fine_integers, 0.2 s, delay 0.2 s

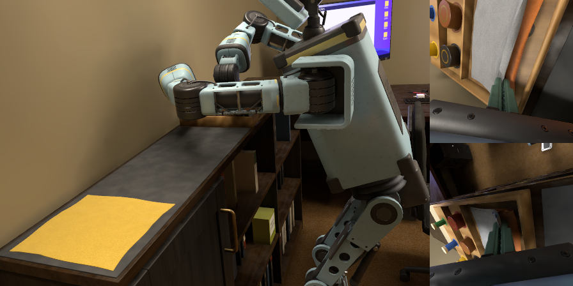R 363 -46 35, 0 -56 -83, -1 83 -56, 2. L 550 -44 33, 1 -56 -83, 0 83 -56, 2. Base. Camera -112 1304 429, 38 -86 -33, -92 -37 -10
36339,-4611,3488,103,-29988,9250,224,54987,-4354,3341,-25,29972,-9122,222,0,0,0

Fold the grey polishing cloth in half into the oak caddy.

36315,-4617,3509,97,-29982,9242,1424,54990,-4380,3364,-26,29963,-9113,1422,1,10,0
